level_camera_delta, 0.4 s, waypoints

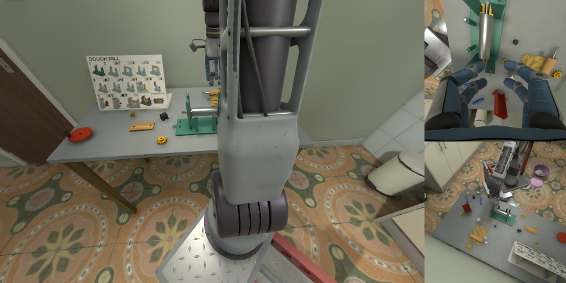R 8 260 607, 0 100 0, -24 0 97, 33, tips 18 -25 146, 18 23 146, -18 24 146, -18 -24 146. Base. Head -51 47. Camera 480, 0 73 68, 100 0 0

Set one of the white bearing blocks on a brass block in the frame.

R563536561501472500503t500500501i500503500m500502500r500498500 B500500500 E501500
